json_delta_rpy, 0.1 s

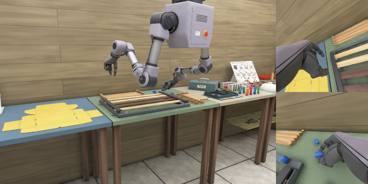R 495 -356 40, 8 69 -72, 97 -22 -10, 7, tips 13 31 124, 22 61 125, 5 45 64, -12 42 56, -28 40 51. L 429 299 259, 0 0 -100, -100 -1 0, 26, tips 15 -18 124, 23 -75 125, 5 -43 74, -11 -40 66, -27 -38 59. Base. Camera -791 1159 462, 72 -66 -22, -67 -74 0

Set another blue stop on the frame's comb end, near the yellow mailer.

{"right": {"position": {"x": 2.6, "y": 0.8, "z": 8.3}, "rotation": {"roll": -2.7, "pitch": -0.4, "yaw": 0.5}, "grip": 0.00}}
